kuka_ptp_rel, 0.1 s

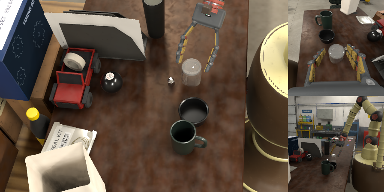R joints 26 -7 42 124 66 57 20, 389 63 85, 24 74 -63, 97 -24 8, 80. Torso joints 266. Camera 341 805 1149, 15 -49 -86, -98 -15 -9

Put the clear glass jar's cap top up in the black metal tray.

GRIP(59.5)
